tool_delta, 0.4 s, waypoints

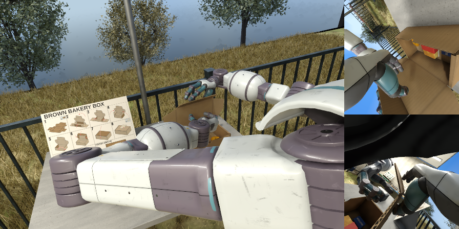R 63 499 968, -61 62 -49, -35 -77 -54, 106, tips 21 4 153, 30 130 153, 6 131 155. L 74 544 911, -34 7 94, -90 -31 -31, 55, tips 21 -21 153, 30 -96 155, 6 -97 154. Base. Camera 722, -5 49 87, 99 10 0

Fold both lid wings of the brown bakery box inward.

R478486471480494520480t500520500i500493502m500497500 L526560481523523500503t500502500i500499500m500500500 B500500500
